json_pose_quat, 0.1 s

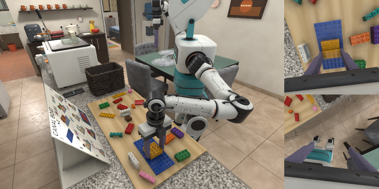R 275 -131 333, 0 0 -100, 0 -100 0, 128. L 273 577 42, 0 1 -100, -81 -59 0, 62. Base. Camera 275 1017 601, 9 -85 -52, -100 -8 -3
{"right": {"position": [0.275, -0.131, 0.333], "rotation": [0.001, -1.000, 0.000, 0.000], "gripper": 0.128}, "left": {"position": [0.273, 0.577, 0.042], "rotation": [0.002, -0.891, 0.453, 0.001], "gripper": 0.062}, "base": [0.000, 0.000, 0.000]}

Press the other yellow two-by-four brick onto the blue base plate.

{"left": {"position": [0.273, 0.577, 0.039], "rotation": [0.002, -0.889, 0.457, 0.001], "gripper": 0.053}}
